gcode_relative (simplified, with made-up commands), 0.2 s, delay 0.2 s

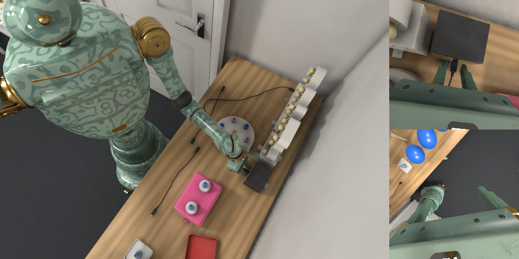R 469 -544 468, 0 0 -100, 0 -100 0, 110. L 505 404 48, 43 24 -87, 50 -87 0, 32. Base. Camera 646 97 1102, -37 17 -91, 47 88 -2

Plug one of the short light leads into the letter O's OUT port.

T2 G91 G1 X-5.9 Y-3.1 Z11.9 A0.0 B0.1 C-0.1 S31.8
